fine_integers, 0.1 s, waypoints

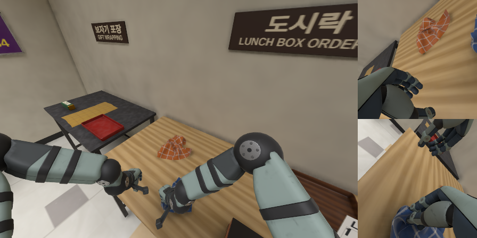R 412 84 64, 1 0 -100, 79 62 0, 0, tips 13 36 106, 21 44 106, 4 44 106, -11 38 102. L 449 213 127, -1 0 -100, -100 -9 1, 37, tips 12 -15 104, 18 -64 106, 4 -63 105, -10 -64 102. Base. Camera 143 7 694, 83 5 -56, 7 -100 0
41183,8385,6401,13703,28196,14,0,1267,3583,10558,2091,4405,10612,366,4357,10612,-1059,3842,10218,44906,21264,12654,23125,-21182,-80,3652,1242,-1457,10425,1763,-6397,10551,366,-6341,10538,-1036,-6414,10187,0,0,0

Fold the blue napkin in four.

41150,8884,5401,13844,28207,2,0,1374,5432,9883,1692,3163,10100,401,3725,10279,-1058,3836,10219,44896,21191,12655,23209,-21004,-29,3692,1290,-1496,10471,1754,-6309,10611,369,-6353,10526,-1034,-6419,10183,38,-73,9
